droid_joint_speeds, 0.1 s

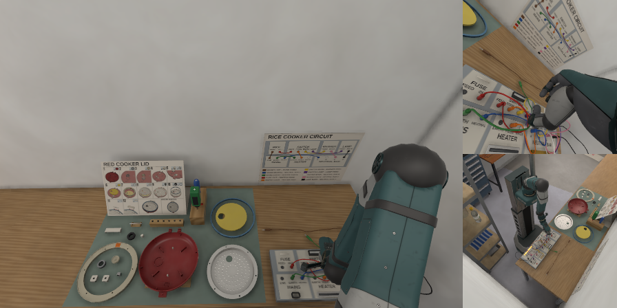R joints 21 47 145 -54 -13, 404 -125 190, 4 -16 -99, 98 -18 7, 12, tips 17 28 107, 17 66 108, 6 44 74. Torso joints 856. Base. Camera 23 182 1015, 74 8 -66, 10 -99 0

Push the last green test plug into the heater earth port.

[0.32, 0.04, -0.03, 0.14, 0.44, 0.87, 0.000, 0.000, 0.000, 0.000, 0.000, 0.000, 0.000, 0.000, 0.000, 0.000, 0.000, 0.000, 0.00]
